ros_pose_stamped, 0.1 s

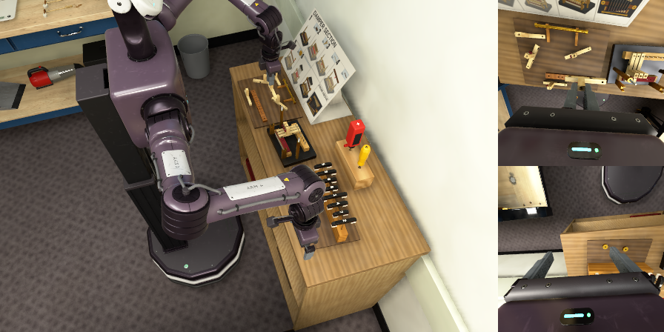R 362 -497 212, 0 0 -100, 0 100 0, 110. L 480 182 183, 0 0 -100, 3 -100 0, 13. Base. Camera 149 -869 1229, 11 54 -83, 96 -26 -4
right_pose: {position: {x: 0.3617, y: -0.4966, z: 0.2123}, orientation: {x: 0.000, y: -1.000, z: -0.001, w: 0.001}}
right_gripper: {position: 0.1100}
left_pose: {position: {x: 0.4802, y: 0.1820, z: 0.1825}, orientation: {x: -1.000, y: -0.013, z: 0.001, w: 0.001}}
left_gripper: {position: 0.0133}
base: {forward: 0.0000, left: 0.0000, turn_left: 0.000}

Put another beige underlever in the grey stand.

right_pose: {position: {x: 0.3619, y: -0.4966, z: 0.2124}, orientation: {x: -0.001, y: -1.000, z: -0.001, w: 0.001}}
left_pose: {position: {x: 0.4824, y: 0.1571, z: 0.1959}, orientation: {x: -0.994, y: -0.113, z: 0.001, w: 0.002}}
left_gripper: {position: 0.0001}
base: {forward: -0.0001, left: 0.0000, turn_left: 0.000}
